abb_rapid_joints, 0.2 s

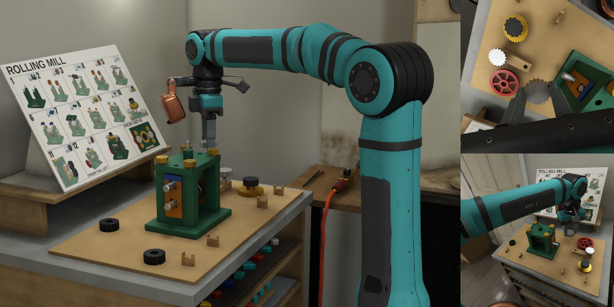R joints 35 -1 96 0 85 -68, 542 -334 159, 0 0 -100, -56 83 0, 38. Camera -54 1172 576, 33 -91 -27, -94 -34 0
MoveAbsJ [34.7,-1.2,95.9,-0.2,85.0,-68.4], vmax, fine, tool0;
g_MoveTo 38.2;

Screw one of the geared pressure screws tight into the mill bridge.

MoveAbsJ [33.3,-2.5,95.3,-0.1,86.9,-97.1], vmax, fine, tool0;
g_MoveTo 28.5;
